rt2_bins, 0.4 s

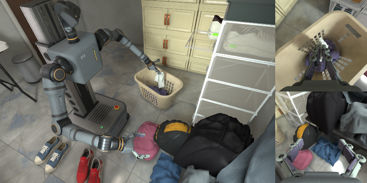R 615 -237 542, 68 53 -50, 59 -81 -5, 106. L 363 621 346, 54 30 -79, 49 -87 0, 5. Camera 801 -596 1348, -36 62 -70, 89 45 -7

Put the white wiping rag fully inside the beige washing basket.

0 128 128 116 128 128 128 0 128 127 116 128 128 128 255
